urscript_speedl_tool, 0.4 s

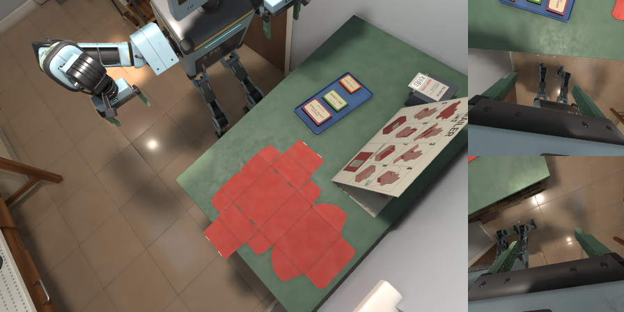R -459 660 409, 0 100 0, -83 0 -56, 110. L 58 666 708, 0 100 0, -83 0 -56, 110. Base. Camera 966, -16 93 33, 99 16 0

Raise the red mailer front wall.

speedl(in_tool([0.000, 0.000, 0.000, 0.00, 0.00, 0.00]), a=5) # right
rq_move(0) # right
speedl(in_tool([0.001, -0.001, 0.001, 0.00, 0.00, 0.00]), a=5) # left
rq_move(0) # left
set_base([0.062, -0.170, 0.026])
